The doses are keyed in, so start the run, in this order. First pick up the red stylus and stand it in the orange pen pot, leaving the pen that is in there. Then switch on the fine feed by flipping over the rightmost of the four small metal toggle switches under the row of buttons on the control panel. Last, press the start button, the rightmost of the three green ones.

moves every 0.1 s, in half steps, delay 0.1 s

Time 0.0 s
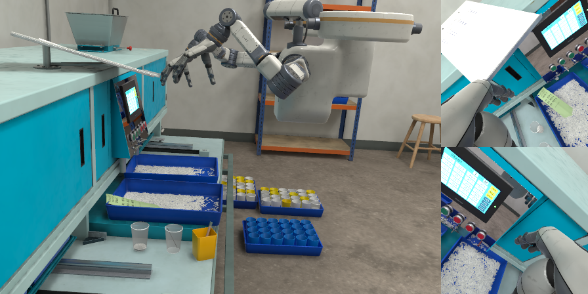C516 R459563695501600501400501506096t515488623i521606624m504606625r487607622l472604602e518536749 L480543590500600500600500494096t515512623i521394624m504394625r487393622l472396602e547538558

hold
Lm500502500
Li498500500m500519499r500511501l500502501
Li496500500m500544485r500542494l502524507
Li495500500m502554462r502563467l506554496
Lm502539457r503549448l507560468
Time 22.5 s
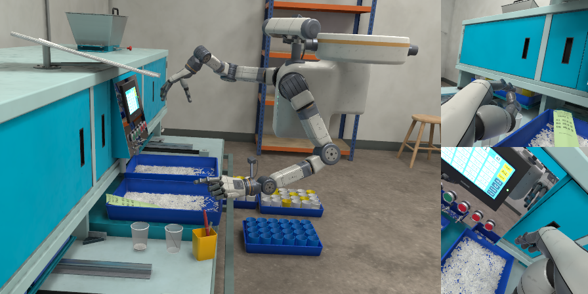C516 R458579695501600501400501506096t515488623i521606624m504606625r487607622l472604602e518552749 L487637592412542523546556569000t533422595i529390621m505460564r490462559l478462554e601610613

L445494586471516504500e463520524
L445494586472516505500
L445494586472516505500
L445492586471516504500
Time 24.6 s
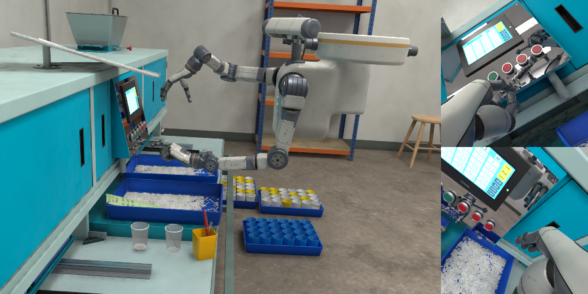C516 R458579695501600500400501506096t515488623i521606624m504606625r487607622l472604602e518552749 L442632654416550523550586495000t533422595i529390621m505460564r490462559l478462554e557617627

L472494505e471494493
L485488500
L496480500
L500478500
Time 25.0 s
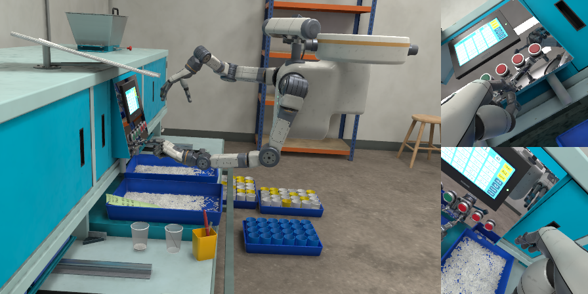C516 R458579695501600500400501506096t515488623i521606624m504606625r487607622l472604602e518552749 L437630656417550523551586495000t533422595i529391622m505460564r490462559l478462554e554616626

L500476500
L500476500
L501480502
Li502495498
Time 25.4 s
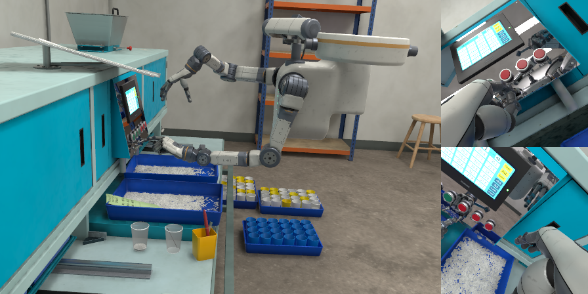C516 R458579695501600500400501506096t515488623i521606624m504606625r487607622l472604602e518552749 L437625656416550523550586495000t533422595i528391622m505460564r490462559l478462554e554617626

Li500499500
hold
L500500500
L503500501
L512500502
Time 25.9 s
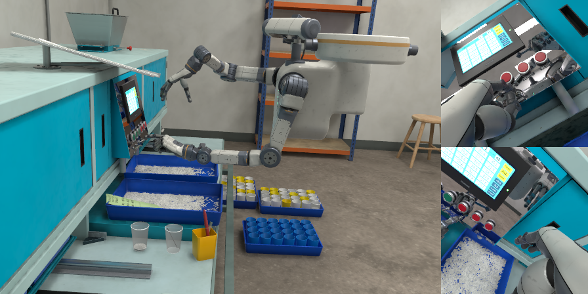C516 R458579695501600500400501506096t515488623i521606624m504606625r487607622l472604602e518552749 L437625656416550523550586495000t533422595i529390621m505460564r490462559l478462554e555617626

L523500503
L527502502e524506490
L523510499e521504487
L513528499e507502491
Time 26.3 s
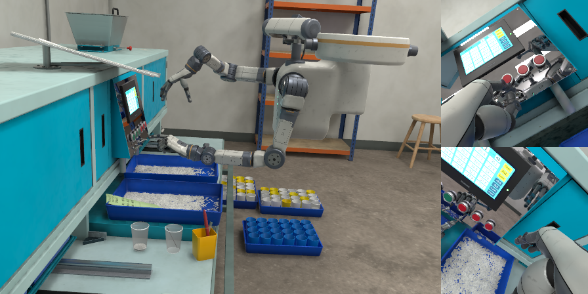C516 R458579695501600500400501506096t515488623i521606624m504606625r487607622l472604602e518552749 L443625656417550523550586495000t533422595i529390621m505460564r490462559l478462554e559618625

L503540501e493500494
L487528501e482496499
L477510501e475494502
L475502502e473494503
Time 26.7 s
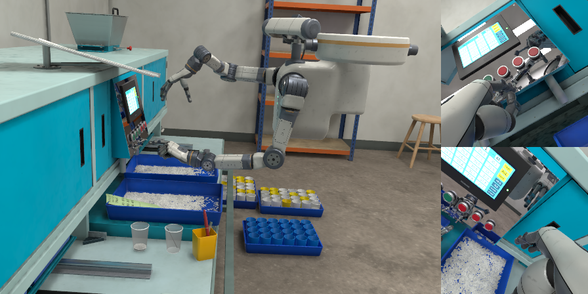C516 R458579695501600500400501506096t515488623i521606624m504606625r487607622l472604602e518552749 L440631656416550523550586495000t533422595i529390621m505460564r490462559l478462554e556617624

L477496501e477496501
L486486502e487498501
L496482500e499500503
L500478500e503500503
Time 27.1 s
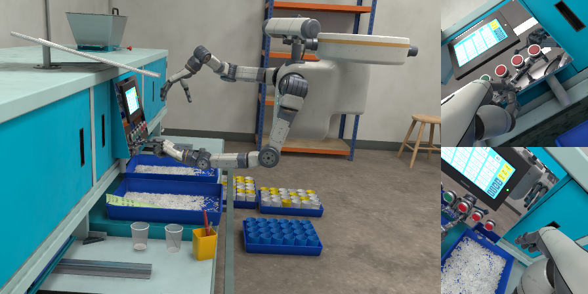C516 R458579695501600500400501506096t515488623i521606624m504606625r487607622l472604602e518552749 L437629656417551523551586495000t533422595i528392622m505460564r490462559l478462554e553616624

L498476501e503500503
L498476501i501497499e501500502
L498482501i501493497e501500502
Li501496498e501500502
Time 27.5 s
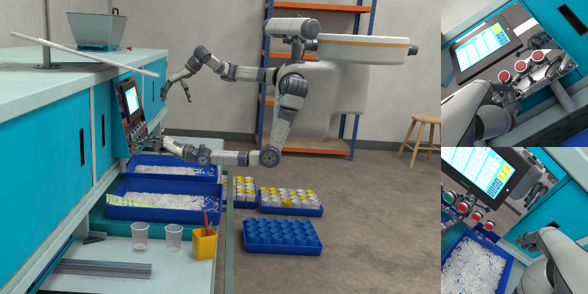C516 R458579695501600500400501506096t515488623i521606624m504606625r487607622l472604602e518552749 L437626656417551523551586495000t533422595i528397624m505460564r490462559l478462554e554617625

Li501491496
L500496500i501492497
Li502489496
L502496499i502487496
L508500499i502486495
L516500497
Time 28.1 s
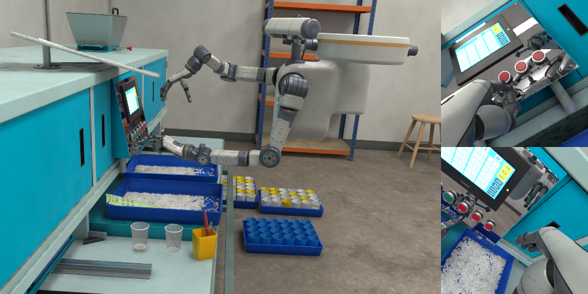C516 R458579695501600500400501506096t515488623i521606624m504606625r487607622l472604602e518552749 L438626656417551523551586495000t533422595i528395623m505460564r490462559l478462554e555617625

L522498495i502488495
L525496492i502489495
L520484481
L512474467i499504502
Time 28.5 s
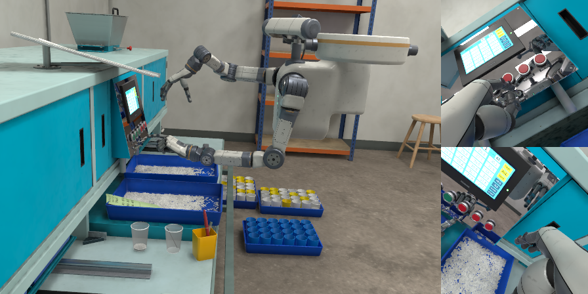C516 R458579695501600500400501506096t515488623i521606624m504606625r487607622l472604602e518552749 L442624655416550523550586495000t533422595i530382618m505460564r490462559l478462554e560618623

L498460455i499508504
L486460452
L473470462
L466484475
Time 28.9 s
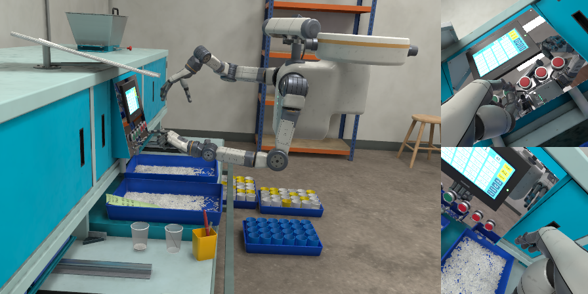C516 R458579695501600500400501506096t515488623i521606624m504606625r487607622l472604602e518552749 L441616645416550523550586495000t533422595i529389621m505460564r490462559l478462554e558617615

L469496489
L476502499
L481504501
L484504503
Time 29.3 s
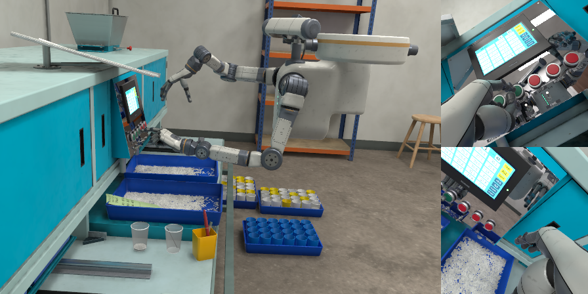C516 R458579695501600500400501506096t515488623i521606624m504606625r487607622l472604602e518552749 L435615643417550523550586495000t533422595i529389621m505460564r490462559l478462554e552616614

L486502502
L489504500i499501500
L492504501
Li499500500
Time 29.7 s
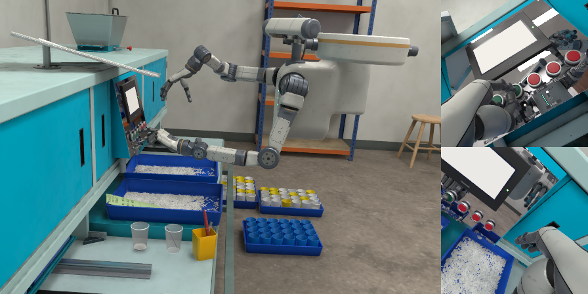C516 R459579695501600500400501506096t515488623i521606624m504606625r487607622l472604602e518552749 L433616644416549523549587495000t533422595i529390621m505460564r490462559l478462554e550615614

hold
hold
L508500499i500499500
L525496498
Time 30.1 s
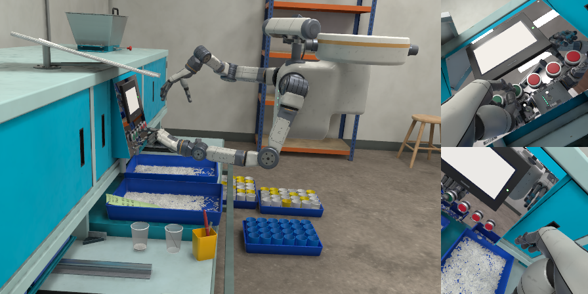C516 R459579695501600500400501506096t515488623i521606624m504606625r487607622l472604602e518552749 L433616644416549523549587495000t533422595i529391621m505460564r490462559l478462554e551615614

L550490496
L569486495
L580482494
L580482494
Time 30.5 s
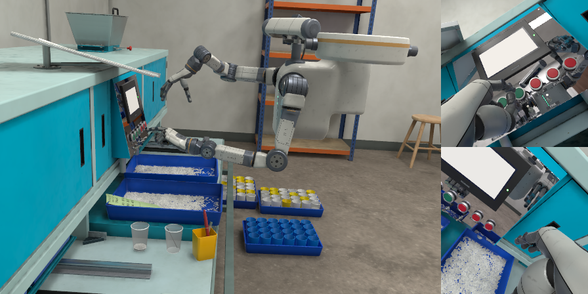C516 R458579695501600500400501506096t515488623i521606624m504606625r487607622l472604602e518552749 L445613643416550523550586495000t533422595i529390621m505460564r490462559l478462554e565618614

L569484495
L553488497
L528494499
hold
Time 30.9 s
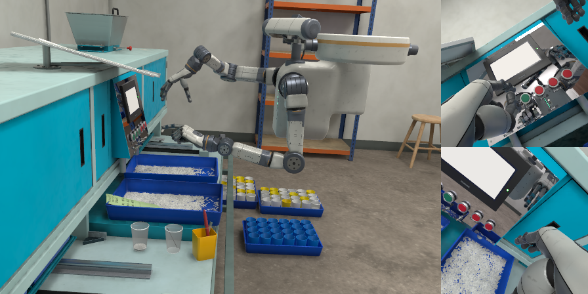C516 R458579695501600500400501506096t515488623i521606624m504606625r487607622l472604602e518552749 L459610642417550523551586495000t533422595i529390621m505460564r490462559l478462554e576618614

L500500500
hold
hold
hold
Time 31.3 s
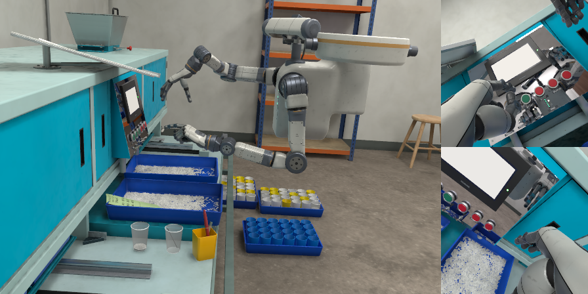C516 R458579695501600500400501506096t515488623i521606624m504606625r487607622l472604602e518552749 L459610642417550523550586495000t533422595i529390621m505460564r490462559l478462554e576618613

hold
hold
hold
hold
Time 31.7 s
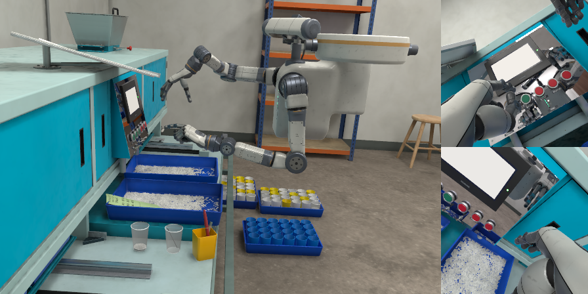C516 R458579695501600500400501506096t515488623i521606624m504606625r487607622l472604602e518552749 L459610642417550523550586495000t533422595i529390621m505460564r490462559l478462554e576618613

hold
hold
hold
hold
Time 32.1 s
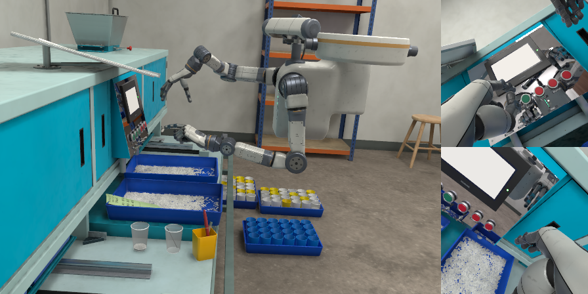C516 R458579695501600500400501506096t515488623i521606624m504606625r487607622l472604602e518552749 L459610642417550523550586495000t533422595i529390621m505460564r490462559l478462554e576618613

hold
hold
hold
hold
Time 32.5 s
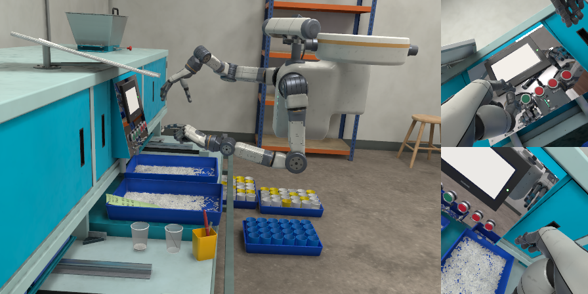C516 R458579695501600500400501506096t515488623i521606624m504606625r487607622l472604602e518552749 L459610642417550523550586495000t533422595i529390621m505460564r490462559l478462554e576618613

done
